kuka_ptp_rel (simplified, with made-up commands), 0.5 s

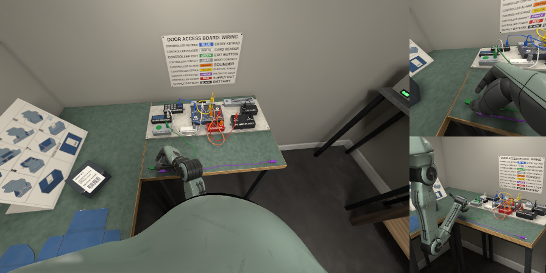R joints -27 -11 133 26 -77 31, 385 317 897, -22 64 -73, 96 28 -4, 11, tips 20 35 149, 20 78 150, 8 52 89, -13 48 80. Torso joints 596. Base. Head 14 53. Camera 102 17 1568, 58 14 -80, 23 -97 0

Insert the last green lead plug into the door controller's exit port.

PTP_REL {A1 -3.97, A2 -1.54, A3 -2.80, A4 -2.72, A5 5.51, A6 1.70}
GRIP(9.7)
SET_index({index_x 0.3, index_y -1.2, index_z 0.2})
